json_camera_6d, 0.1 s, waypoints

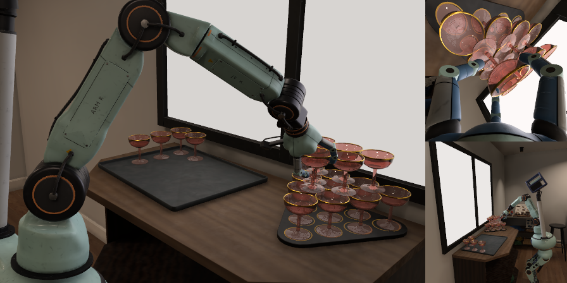R 259 58 1132, 37 60 71, 48 -78 41, 78, tips 0 -32 147, 47 27 148, -49 26 148. Base. Camera 581, 2 -96 -28
{"arm": {"position": [0.259, 0.058, 1.132], "rotation": [-0.796, -0.187, 0.576, 0.477, -0.780, 0.406], "gripper": 0.078, "thumb": [0.000, -0.032, 0.147], "index": [0.047, 0.027, 0.148], "middle": [-0.049, 0.026, 0.148]}, "base": [0.000, 0.000, 0.000]}

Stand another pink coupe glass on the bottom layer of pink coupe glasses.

{"arm": {"position": [0.263, 0.072, 1.142], "rotation": [-0.796, -0.186, 0.576, 0.476, -0.780, 0.406], "gripper": 0.064, "thumb": [0.000, -0.032, 0.147], "index": [0.041, 0.026, 0.148], "middle": [-0.042, 0.026, 0.148]}, "base": [0.000, 0.000, 0.000]}
